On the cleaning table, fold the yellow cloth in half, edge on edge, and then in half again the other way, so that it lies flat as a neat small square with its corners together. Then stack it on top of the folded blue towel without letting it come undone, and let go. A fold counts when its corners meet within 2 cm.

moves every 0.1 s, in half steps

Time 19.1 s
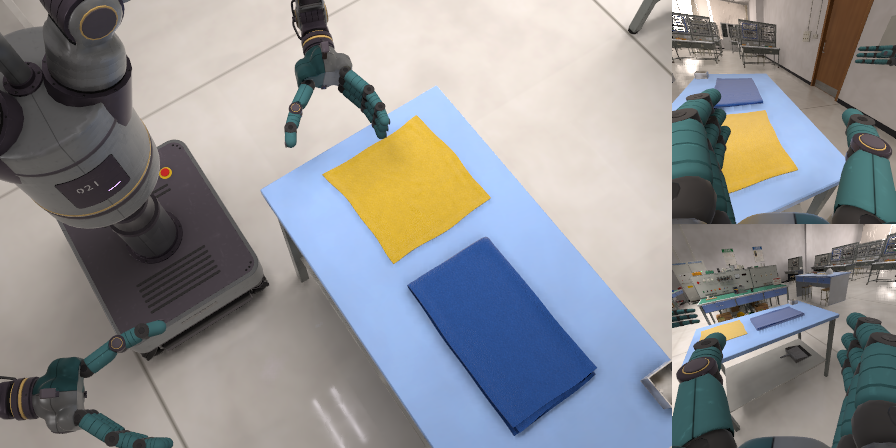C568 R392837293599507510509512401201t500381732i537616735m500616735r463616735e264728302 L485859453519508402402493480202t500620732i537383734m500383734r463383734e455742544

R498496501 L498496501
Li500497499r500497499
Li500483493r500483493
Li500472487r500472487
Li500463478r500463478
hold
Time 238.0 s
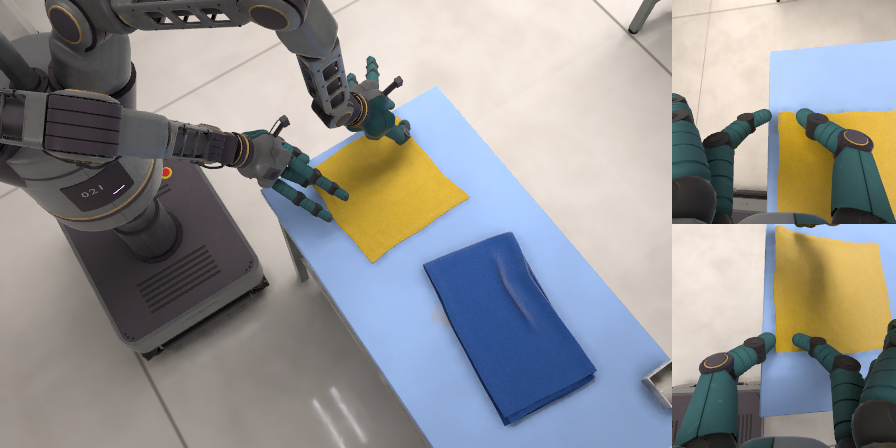C568 R462891446559577522553482417032t500469732i537664707m500529734r463664706e386725381 L524889482547578541553512416047t500538732i537340711m500463735r463337707e464712436

R497458499t500482500m500518500 L497458499i500494494m500488500
R500452488503500501500t500484500m500515500 L500450491
R507448475504500500500 L504446479501498497500
R514456453507500500500 L509448460499498494500
R521470435511500503500 L513458442498500492500
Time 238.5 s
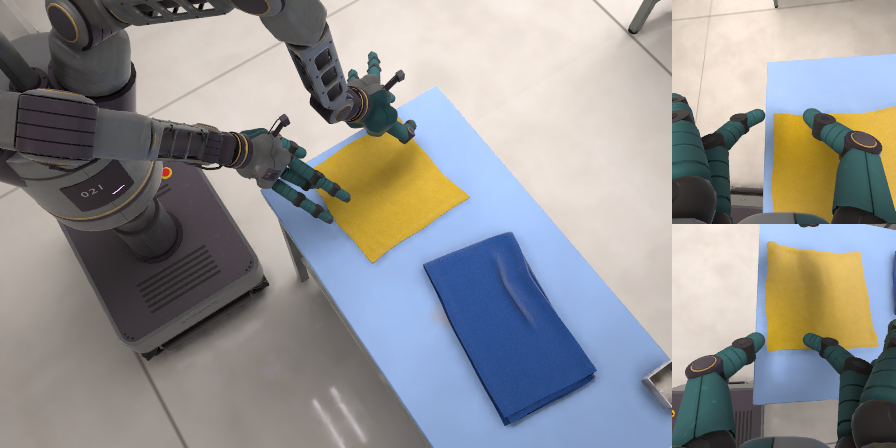C568 R464880439559577524553486416067t500451732i537664707m500547734r463664706e380716375 L526877476549578540554509416067t500549732i537341711m500454735r463337707e458702435

R526482425513498502500 L517470433498500492500
R527492422513498502500 L518478427497500490500
R525494423513500502500 L516482431497500490500
R521494433512500500500 L515482438498500492500e487506461
R516494443511500499500 L512484449498500492500e488506468
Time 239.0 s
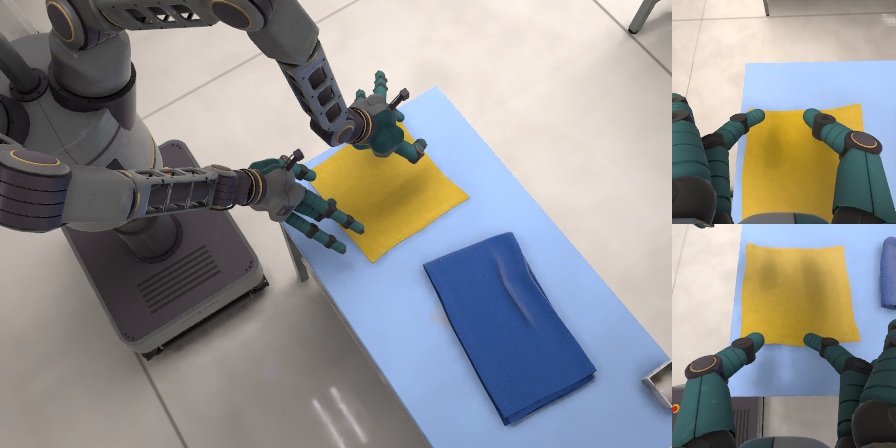C568 R471879422556576532554495416068t500450732i537664707m500547734r463664706e369722351 L531872460553575538555504416067t500549732i537340711m500454735r463337707e453699427

R513494454509500500500 L510486457497502495500e492506477
R508496466507500500500 L505490469497502495500
R508496477 L504490479
hold
R499496498501502497500 L498496497
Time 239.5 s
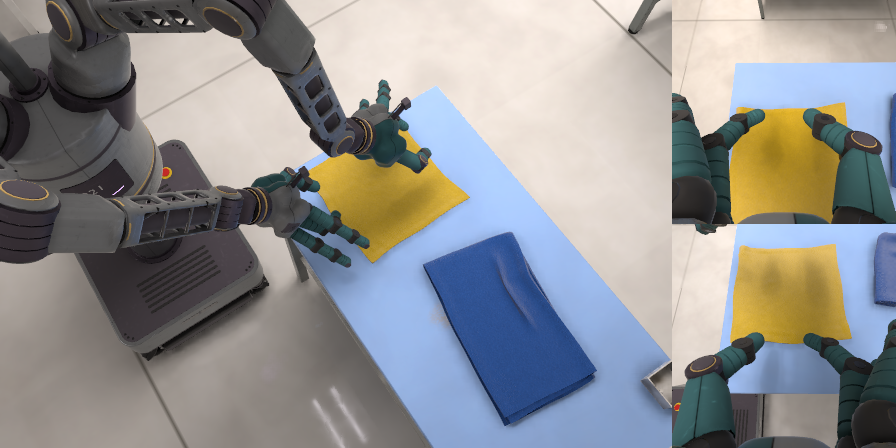C568 R474879413556575536554500416068t500450732i537664707m500547734r463664706e364728341 L533870452556574537554501416067t500549732i537340711m500454735r463337707e451699423

hold
hold
hold
R498496501 L498496501
R499496503 L499496503
hold
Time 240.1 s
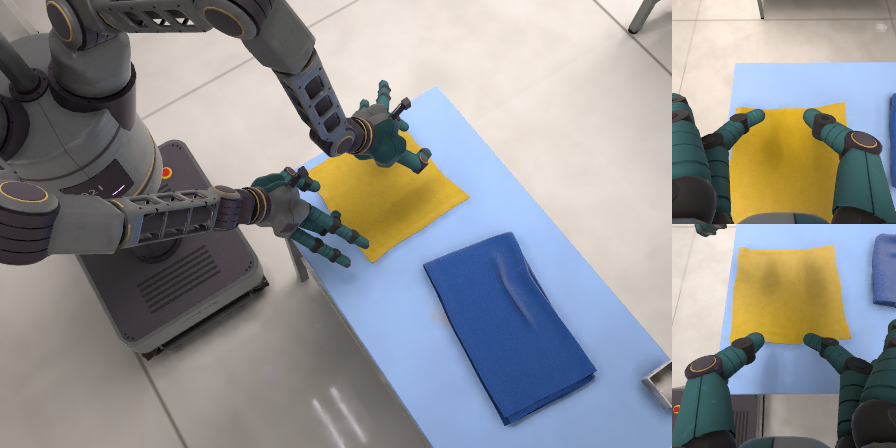C568 R474878414557574536554500416068t500450732i537664707m500547734r463664706e363729341 L533871452556574537554500416067t500549732i537340711m500454735r463337707e451699423

R499496503
hold
hold
L506496487500504500500
L516496472502506499500
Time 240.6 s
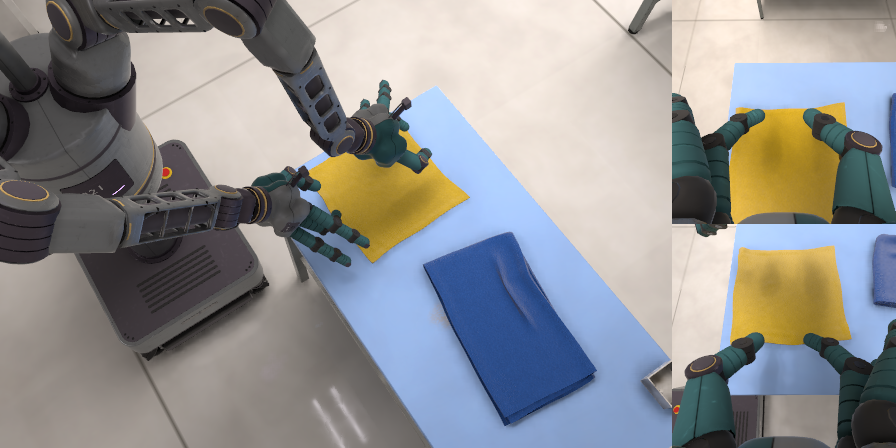C568 R474878414557574536554500416068t500450732i537664707m500547734r463664706e364728341 L534871451557574536553500415067t500549732i537340711m500454735r463337707e451699423

L528498456503510498500
L536500442503514498500
L545500430505518497500
L553500419505520497500
L556498413505522497500
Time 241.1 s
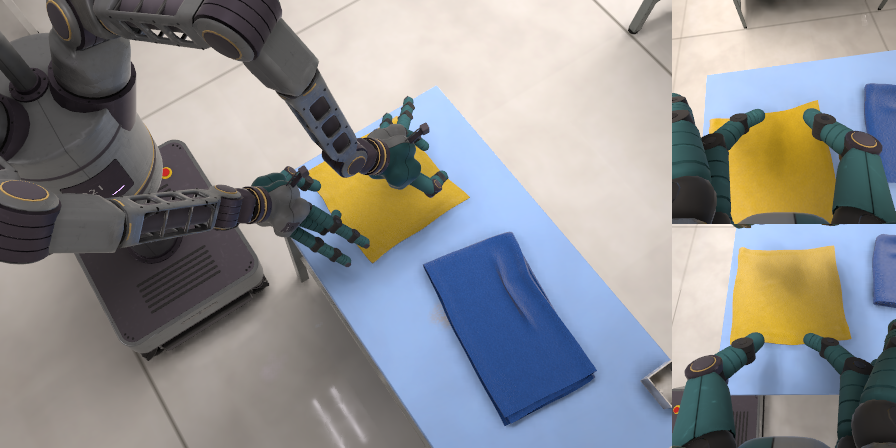C568 R474878414557574536554500416068t500450732i537664707m500547734r463664706e364728341 L545872434562572531542504409067t500549732i537340711m500454735r463337707e450705415

L558498412505522497500
L556500413505522497500
L558498412504524495500
L558498412502524496500
L556498413502524496500
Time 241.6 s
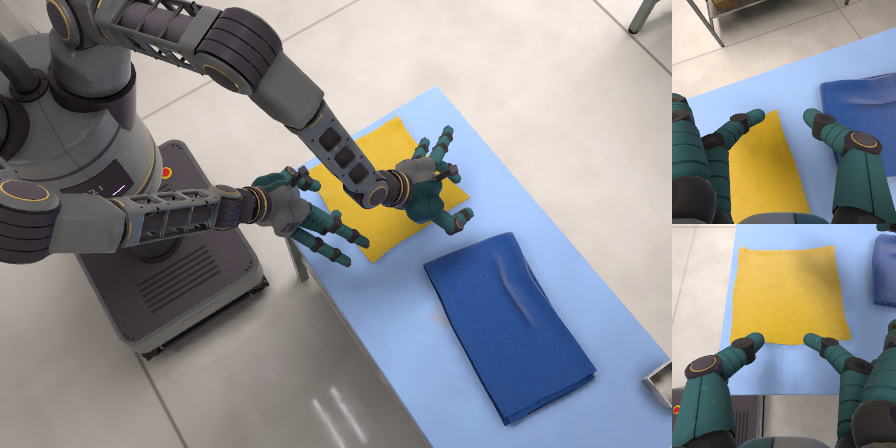C568 R474878414557574536554500416068t500450732i537664707m500547734r463664706e364728341 L562873410568570523523510403067t500549732i537340711m500454735r463337707e450715406

L559498413502524496500
L558498412502524496500
L559498413504522495500
L558498412504524495500
L558498412502524496500
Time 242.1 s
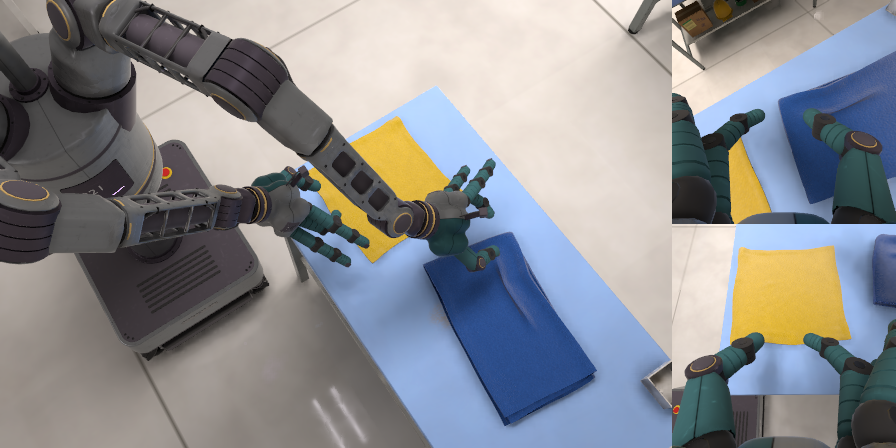C568 R474878414557574536554500416068t500450732i537664707m500547734r463664706e364728341 L578874386572568513504515401067t500549732i537340711m500454735r463337707e451726401

L559498413502524496500
L560498415502524496500
L560498415501524495500
L555502423501522495500
L547510429500518496500
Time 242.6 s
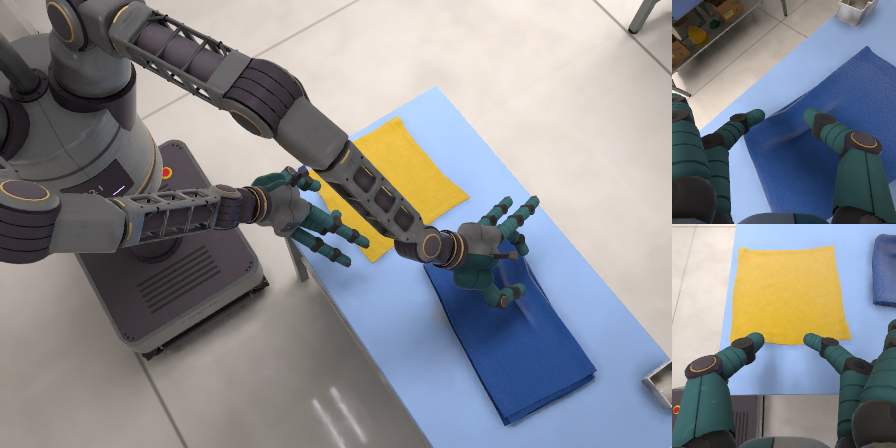C568 R474878414557574536554500416068t500450732i537664707m500547734r463664706e364728341 L592875365574567504487520403067t500549732i537340711m500454735r463337707e457742402

L538522446497512495500
L529534458497510495500
L522542467
L516544475
L502538496
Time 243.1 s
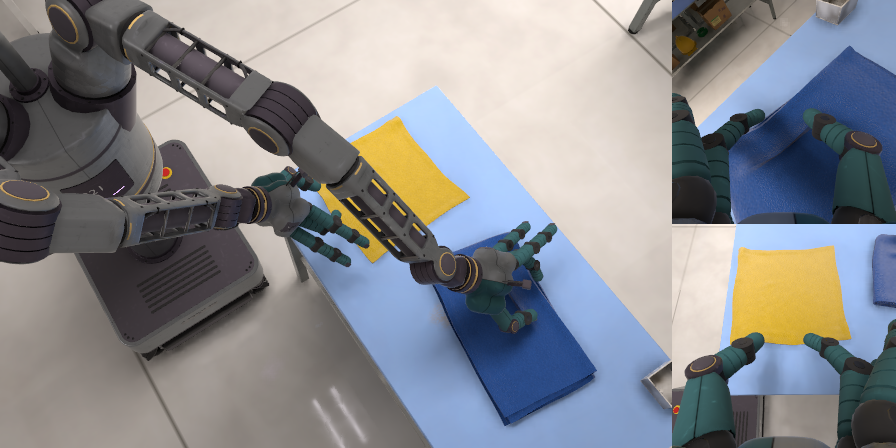C568 R474878414557574536554500416068t500450732i537664707m500547734r463664706e364728341 L601886351575567500480522405067t500549732i537340711m500454735r463337707e460764405

L490528519
L480512537e489486485
L471500546e486466480
Re502508499 L469492550e485464478
L466496549e485472481
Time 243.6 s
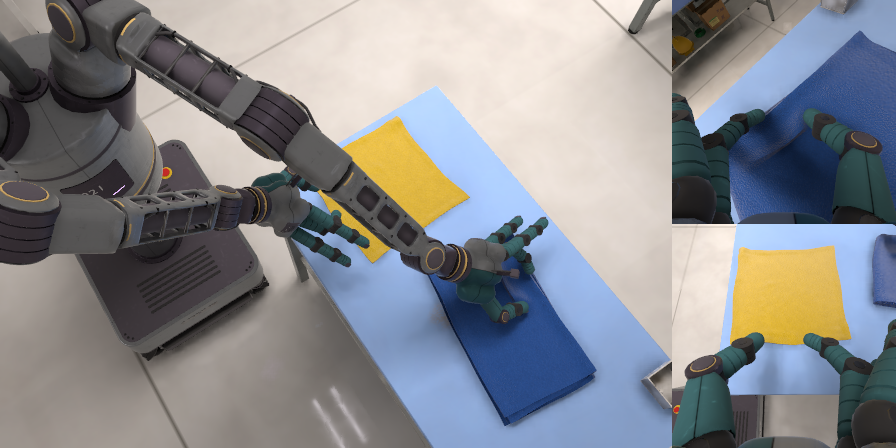C568 R474878414557574536554500416068t500450732i537664707m500547734r463664706e364728341 L598890358576565497478520404067t500549732i537340711m500454735r463337707e456758399

L469494550t500501500e487476485
L466496554e495476496
L470496556e503478505
L475496561
L478496563501496502500t500500499
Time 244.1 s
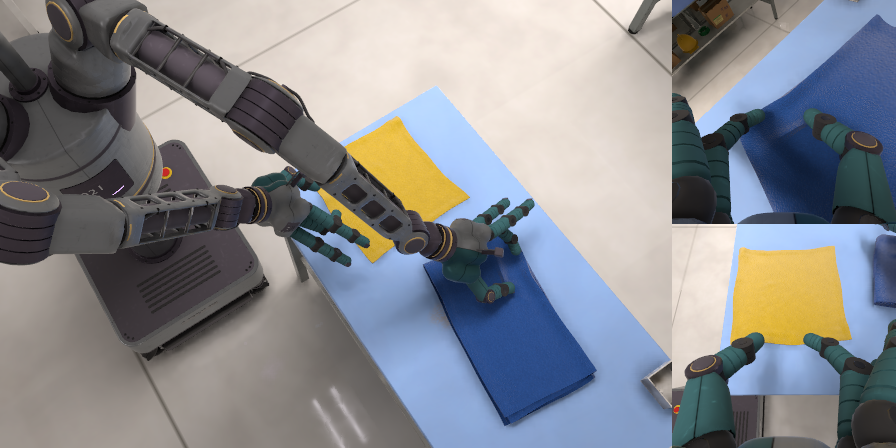C568 R474878414557574536554500416068t500450732i537664707m500547734r463664707e364728341 L591890370576565497478521405068t500550732i537340711m500454735r463337707e456748400

L482496561
L486496556
L487498558
L488496555
L486492552
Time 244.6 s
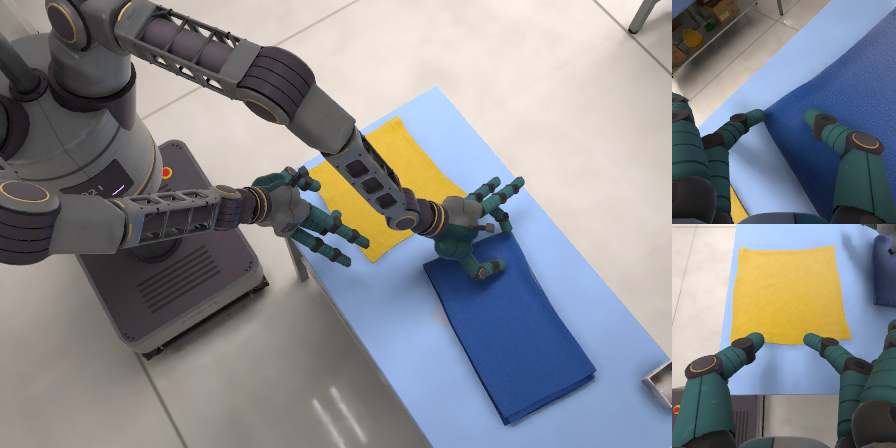C568 R474878414557574536554500416068t500450732i537664707m500547734r463664706e364728341 L587890387576565498479521404068t500550731i537340711m500454735r463337707e462741410

L475480542t500500501
L463468528
L454460517
L454458508
L461462504
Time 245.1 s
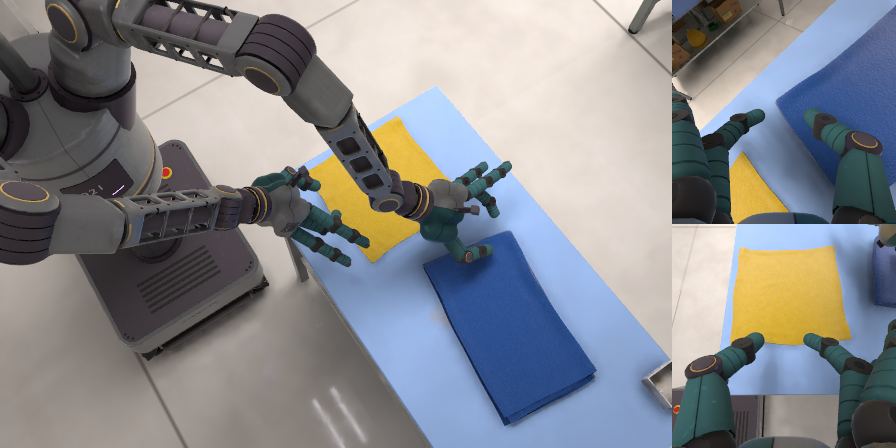C568 R474878414557574536554500416068t500450732i537664707m500547734r463664707e364729341 L578884394576565497479521404068t500550732i537340711m500454735r463337707e462728417

L469470502
L482482501
hold
hold
hold
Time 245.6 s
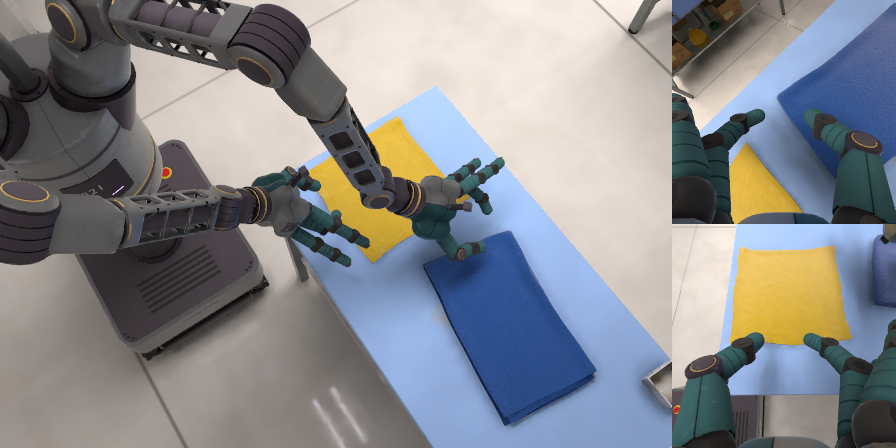C568 R474878414557574536554500416068t500450732i537664707m500547734r463664706e364728341 L573880394576565498479521404068t500550732i537340711m500454735r463337707e460724417

hold
hold
L496494500
hold
L497494499
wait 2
